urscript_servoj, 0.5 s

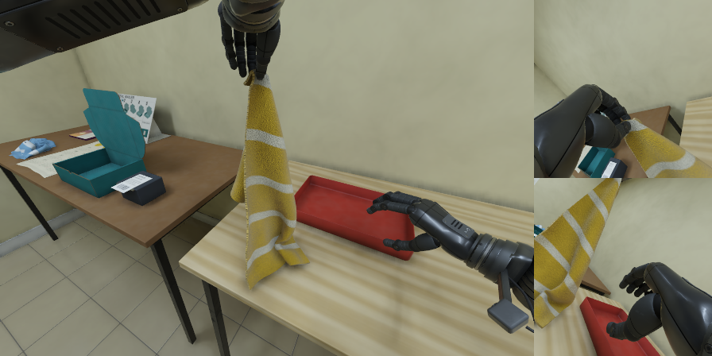R joints 81 95 -75 130 -1 -3 90, 486 -269 181, 64 40 -66, 56 35 75, 59, tips 15 10 125, 22 84 125, 4 84 125, -13 85 122, -27 87 109. L joints 142 12 -84 83 60 -88 72, 566 -14 464, 57 3 -82, -82 -5 -57, 0, tips 17 -47 121, 20 -60 126, 4 -55 124, -13 -51 122, -27 -53 110. Torso joints 178. Base. Head -3 20. Camera 175 -7 483, 86 -5 -50, -5 -100 1
servoj([1.4067, 1.6571, -1.3111, 2.2651, -0.0204, -0.0534, 1.5669]) # right
rq_move(98) # right
set_thumb([0.015, 0.010, 0.125]) # right
set_index([0.022, 0.084, 0.125]) # right
set_middle([0.004, 0.084, 0.125]) # right
set_ring([-0.013, 0.085, 0.122]) # right
set_little([-0.027, 0.087, 0.109]) # right
servoj([2.4745, 0.2068, -1.4742, 1.4447, 1.0538, -1.5441, 1.2550]) # left
rq_move(255) # left
set_thumb([0.017, -0.047, 0.121]) # left
set_index([0.020, -0.060, 0.126]) # left
set_middle([0.004, -0.055, 0.124]) # left
set_ring([-0.013, -0.051, 0.122]) # left
set_little([-0.027, -0.053, 0.110]) # left
set_torso([0.178])
set_base([0.000, 0.000, 0.0000])
set_head([-0.0501, 0.3530])

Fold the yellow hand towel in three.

servoj([1.4108, 1.6567, -1.3161, 2.2645, -0.0232, -0.0531, 1.5691]) # right
rq_move(99) # right
set_index([0.021, 0.084, 0.125]) # right
set_ring([-0.013, 0.084, 0.122]) # right
set_little([-0.027, 0.086, 0.109]) # right
servoj([2.5083, 0.3761, -1.3689, 1.5781, 1.1165, -1.4026, 1.1217]) # left
set_thumb([0.021, -0.079, 0.100]) # left
set_index([0.020, -0.033, 0.114]) # left
set_middle([0.004, -0.045, 0.119]) # left
